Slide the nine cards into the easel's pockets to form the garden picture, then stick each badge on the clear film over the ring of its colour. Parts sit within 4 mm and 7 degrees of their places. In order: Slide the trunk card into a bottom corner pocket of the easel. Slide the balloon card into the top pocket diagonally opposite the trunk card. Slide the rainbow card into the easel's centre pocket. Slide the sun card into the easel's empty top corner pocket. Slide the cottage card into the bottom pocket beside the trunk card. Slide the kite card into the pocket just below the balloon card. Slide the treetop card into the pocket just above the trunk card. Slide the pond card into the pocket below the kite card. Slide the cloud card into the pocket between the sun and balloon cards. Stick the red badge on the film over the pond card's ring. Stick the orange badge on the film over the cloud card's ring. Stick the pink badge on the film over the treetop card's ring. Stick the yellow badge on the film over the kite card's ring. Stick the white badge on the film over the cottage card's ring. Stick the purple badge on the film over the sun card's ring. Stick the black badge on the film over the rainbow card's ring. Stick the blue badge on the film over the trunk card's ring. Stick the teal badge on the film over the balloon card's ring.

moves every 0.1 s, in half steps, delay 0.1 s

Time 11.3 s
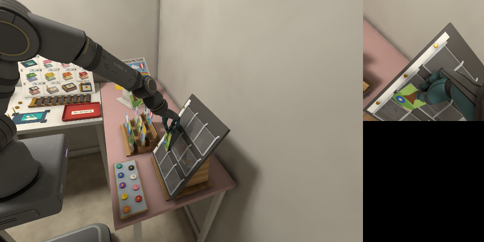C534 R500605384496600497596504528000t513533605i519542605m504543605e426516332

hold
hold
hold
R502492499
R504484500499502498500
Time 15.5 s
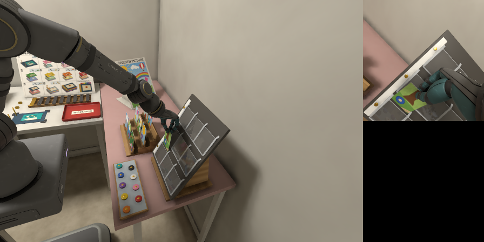C534 R499604384504600503592495538000t513534604i518543605m504543605e423514330

R499504498
hold
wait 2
R499506496501500502500t500505498i499496498m500498499
R498512494t500501500i500499500m500499500
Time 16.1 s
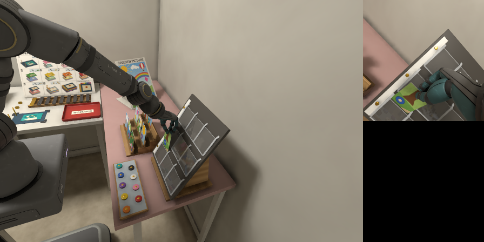C534 R499605384504600503592495538000t513534604i518543605m504543605e423515331

R498512494t500499500i500501500m500501500
Rt500499500i500501500m500502500
R500498500t500498500i500502500m500503500
R502490499t500498500i501507501m500503500
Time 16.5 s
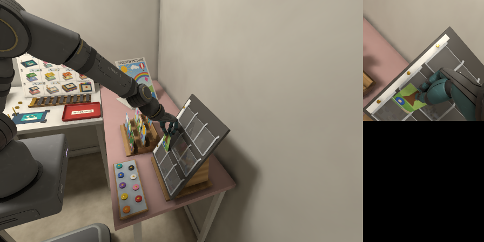C534 R499606383504600503592495538000t513531605i518543606m504545605e423515331

R503480501t500492499i500513499m500508500
R503470501501500502500i500514499
R495468508t500495500i500508499
R481472518499498503500t500499500i500503500
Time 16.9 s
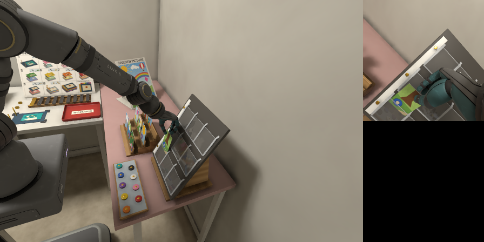C534 R499603384503600504592496538016t513525604i518553605m504552605e422514329

R467480544498498505500m500501500
R459488573495498508500
R455496598493500511500
R456502612492500514500
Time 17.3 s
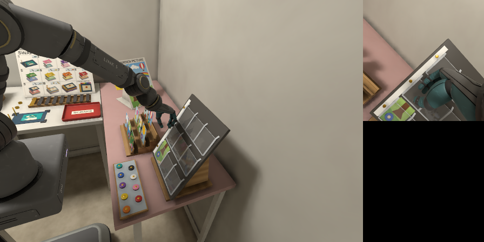C534 R493600392500600502592499539017t513525604i518554606m504554605e422514332

R456506618493498515500
R456508618493498515500e543540554
R456510618493498515500e543546559
R457512616494498513500
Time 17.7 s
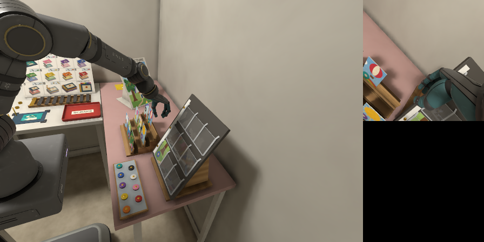C534 R485601412491600497591509539017t513525604i518554606m504554605e429520341

R460516606496498512500
R464520592495500510500
R471526566
R479528542499500503500
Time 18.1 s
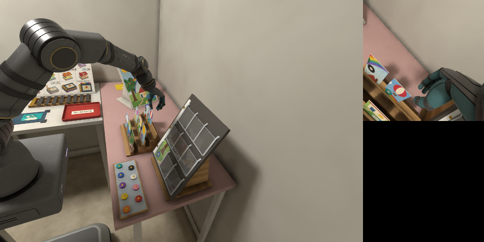C534 R478604429484598493590517539017t513525604i518554606m504554605e432529353

R488522519
hold
hold
hold
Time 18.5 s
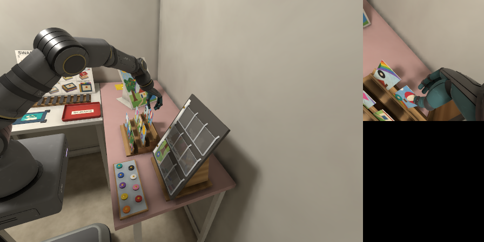C534 R476607433484598493590518539017t513525604i518554606m504554605e432531355

hold
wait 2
R499516498t500504500i500494500m500496500
R497530499
R497534497500498500500t500504500i500494499m500495500
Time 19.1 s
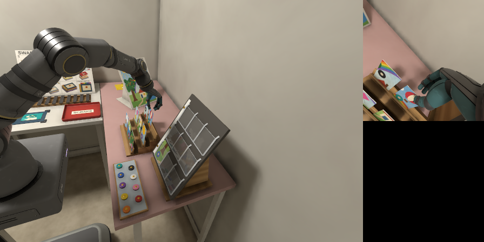C534 R475609433484598493590518539011t513527604i518550606m504551605e433531355

R499524496t500504500i500494499m500495500
R499512496t500504500i500495500m500495500
Rt500504500i500496500m500495500
Rt500504500i500496500m500495500
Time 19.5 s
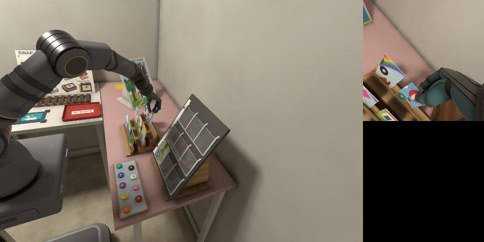C534 R475613433484598493590518540001t513531604i518545605m504545605e433532356

Rt500504500
Rt500501499i500499499m500500499
R502498499t500505498i499497498m500499499
R502490499t501510496i499494497m500498498
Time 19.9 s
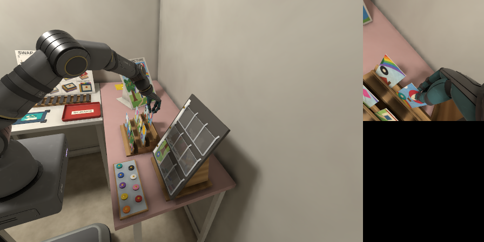C534 R475612433484598493590518540000t513532604i518543605m504544605e433532356

R504476500
R507456502m500497499
R513440500m500497499
R519432489
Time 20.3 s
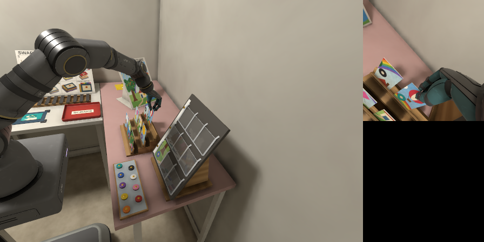C534 R476607433484598493590518540000t513534604i518543605m504543605e432531355

R530430472499502498500
R542426451
R554420433500504496500e498470448
R560420420500504496500
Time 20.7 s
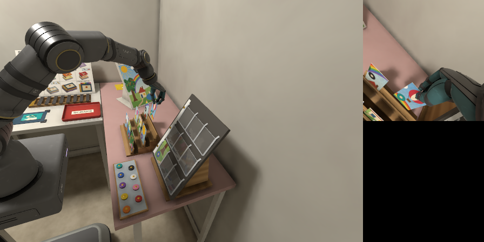C534 R482594427485599493591516539000t513534604i518543605m504543605e432526349

R564424413500504496500
R566428412500504494500
R565430410500504494500
R567432409500504494500
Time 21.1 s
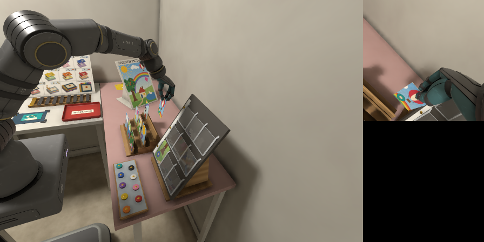C534 R493582413488599494592513537000t513534604i518543605m504543605e430521340

R566434408500504494500
R568436407500506494500
R570440406500506494500
R570442406500506494500
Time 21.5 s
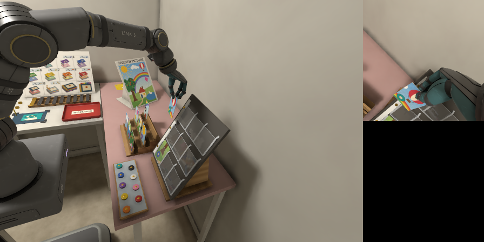C534 R505571397492600494593510534000t513534604i518543605m504543605e429519333

R571444404498504494500
R571446404498504494500
R573448403500504494500e523514470
R574452405500504494500e530518472
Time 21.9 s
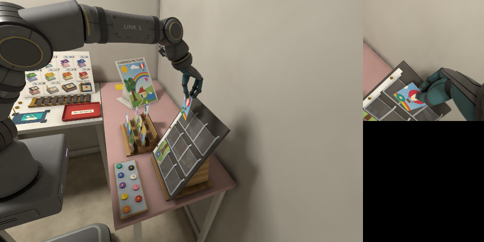C534 R517562381495600494595507532000t513534604i518543605m504543605e431520328

R574456405500504494500
R569464411500504496500
R565474421
R554488440499502498500
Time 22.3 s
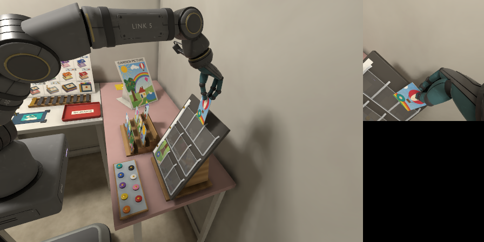C534 R530555366498600495595504530000t513534604i518543605m504543605e437524325

R543500461
R527506480
hold
R503502497
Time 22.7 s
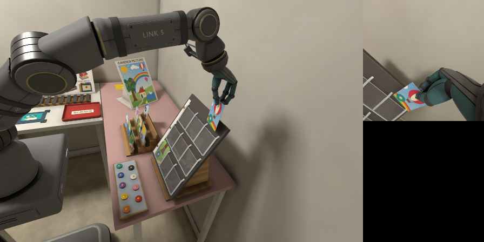C534 R535555361498600494595504530000t513534604i518543605m504543605e442529326

hold
hold
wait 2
R500510500499498496500
R498522501498494494500
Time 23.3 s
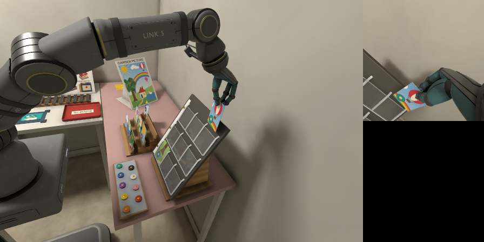C534 R535555361498600494595504530000t513534604i518543605m504543605e441528325

R501526502
R501524502
R502514506
R500508506500498500500
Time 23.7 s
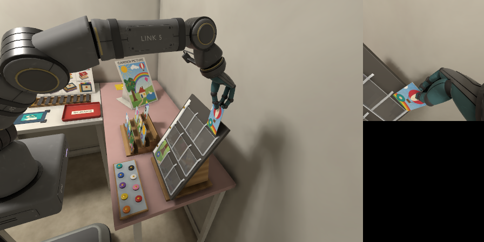C534 R535559361501600493595502532000t513534604i518543605m504543605e440527324

R503504503505490502500
R506504498510482505500
R506508493510484505500
R500510494
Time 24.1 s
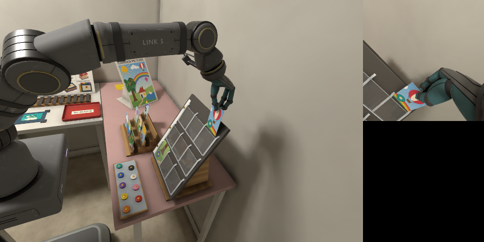C534 R536560362499600496593502538000t513534604i518543605m504543605e442529322

R499508496
R497504499500498500500
Rt500508497m500497498
hold
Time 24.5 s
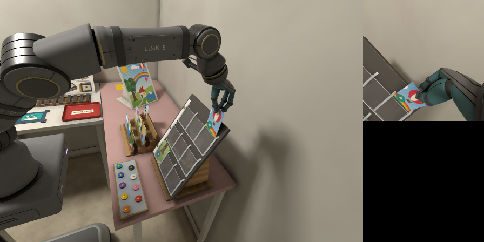C534 R536562361499600498591502541000t513534604i518543605m504543605e442529321

hold
R499504496t500506498i500496499m500498499
R496510495503500501500t500502500i500499500m500499500
R496510495t500499500i500501500m500501500
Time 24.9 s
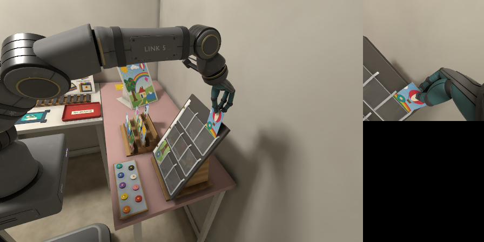C534 R536562361499600498591502541000t513534604i518543605m503543605e441528321

Rt500499500m500501500
R500498500t500498500i500502500m500502500
R502490499t500498500i500503500m500503500
R503480501t500494500i500507500m500507500
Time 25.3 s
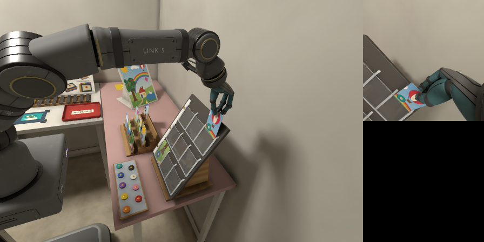C534 R535563361498600499591502541001t513531604i518545605m503545605e441528320

R501472502i500508500m500508500
R488476513
R470488524t500497500
R448506549
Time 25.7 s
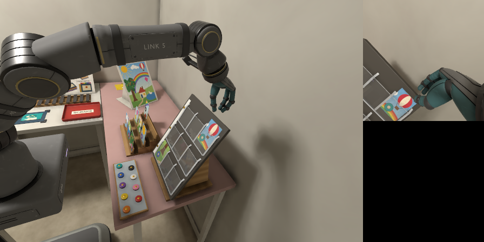C534 R534559362498600499591502541014t512526604i518553605m503553605e440527321

R433524572499500503500i500501500
R422538590500500504500
R419546598498500505500e467472521
R419550600498500505500
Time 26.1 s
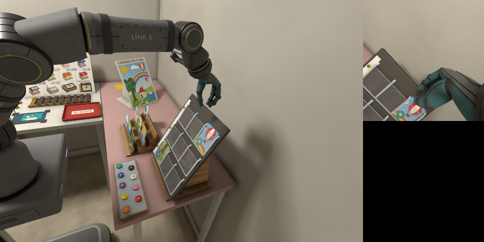C534 R523564374497600498591503541016t513525604i518554605m503553605e433520323

R422550601498500505500
R423552603498500507500
R425552604
R425552604498500507500
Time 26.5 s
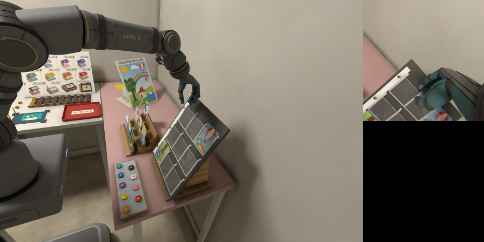C534 R509572391494600497591507540016t513525604i518554605m503553605e430518329

R426552606
R427554603498500505500
R428554605500500504500
R428552605498500505500
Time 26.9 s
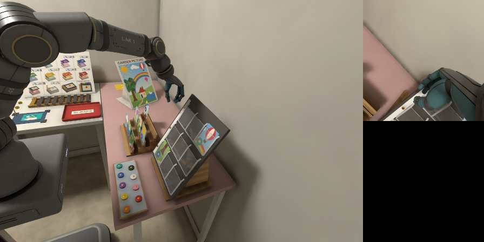C534 R497582409491599495591510540016t513525604i518554605m503554605e430520339

R430552605498500505500e513534564
R430552607498500505500
R430554607500500504500
R430554607500500504500
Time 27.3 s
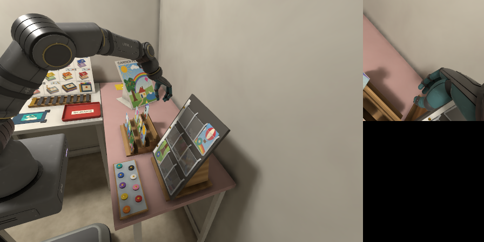C534 R484591427488599494591514540016t513525604i518554605m503554605e432527350

R432554606500500504500
R438554599500500504500
R446554586
R458550565501500502500
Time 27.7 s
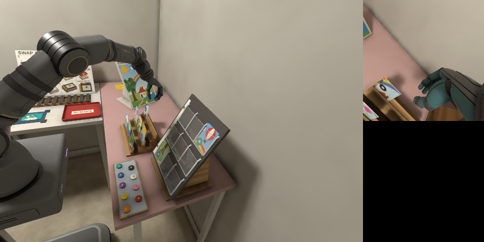C534 R473600445485599493590517540016t513525604i518554605m503554605e430537364

R470544541
R484528521
hold
hold
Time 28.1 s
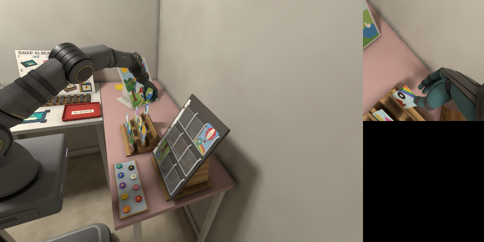C534 R468607452484599493590517539016t513525604i518554605m503554605e429542369

hold
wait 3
R499514496t500504500i500496500m500496500
R498528494501500502500
R497530492t500504500i500495500m500495500
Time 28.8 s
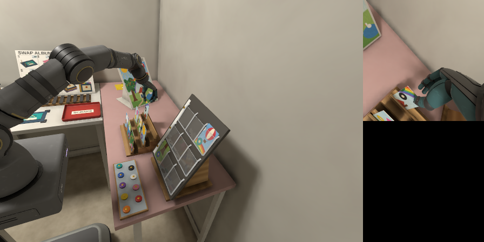C534 R467608452484599493590517540013t513526604i518552605m503552605e429542369

R498522494t500504500i500495500m500495500
R499512496i500495500m500495500
Rt500504500i500495500m500495500
Rt500504500i500495500m500495500
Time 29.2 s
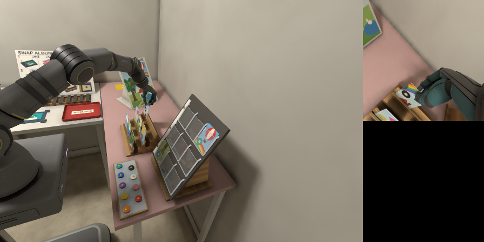C534 R467612452484598493590518540003t513531604i518547605m503546605e429542369

Rt500504500i500496500
Rt500501500m500499500
R501496497t500504498i499497498m500499499
R502488499t501508497i499495497m501498498
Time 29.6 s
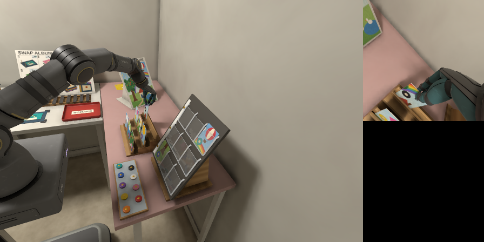C534 R467612452484598493590518540000t513532605i518543606m503543606e429542369

R504476500t501511496i499494497m501497498
R507456502
R513442500
R518438485
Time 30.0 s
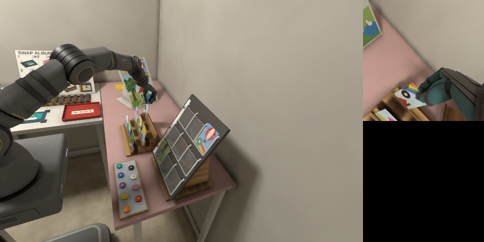C534 R467608452484598493590518540000t513534604i517543605m504543605e429541369

R527440462499502498500
R537444433m500496499e513450444
R548442410499504496500e514438427
R555446395500504494500
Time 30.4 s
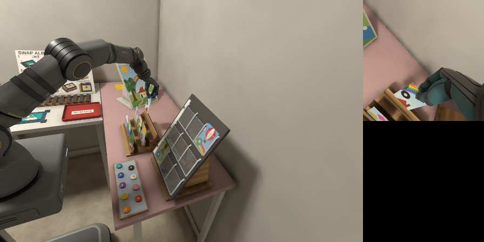C534 R472598446485599493591517539000t513534604i517543605m504543605e430534361

R557448388500504494500
R558452385500504494500
R558454385500506494500
R560456384498506494500
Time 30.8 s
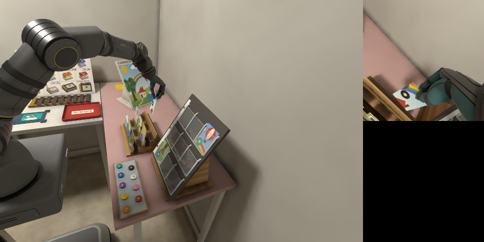C534 R482589427488599494592513537000t513534604i517543605m504543606e429523347

R560460386498506494500
R562462385498506494500
R564464385500506494500
R564464385500506494500
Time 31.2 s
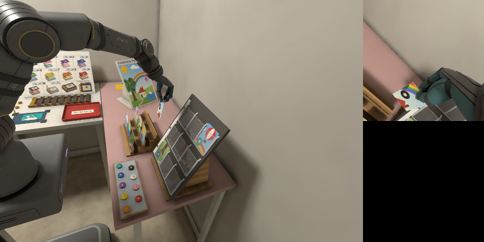C534 R493583408492599494594510533000t513534604i517543605m504543606e426517337

R566466384500506494500e488484449
R567470386500504494500
R569474387500504494500
R566480397500504494500
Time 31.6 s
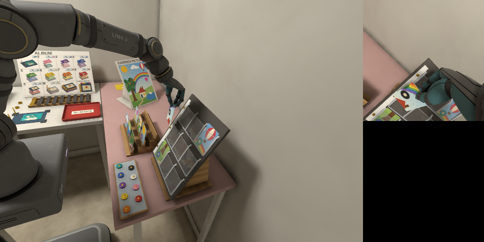C534 R504577388496600495595506531000t513534604i517543605m504543606e424515329

R562488409498504494500
R551500430
R542508453499502498500
R525510474
